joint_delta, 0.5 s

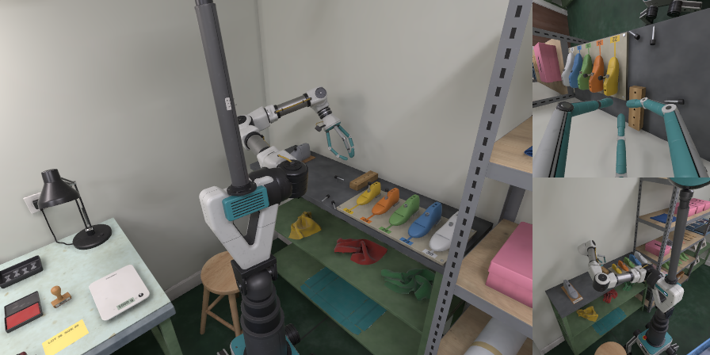R joints 106 -3 73 109 44 82 90, 244 -618 140, -61 -14 -78, 76 -38 -53, 27, tips 0 -25 199, 15 9 199, -15 9 199. Torso joints 238. Base. Camera -764 304 813, 78 -39 -49, -49 -87 -9

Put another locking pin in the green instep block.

R408525518458669587910500t500499500i500500500m500500500 B500500500
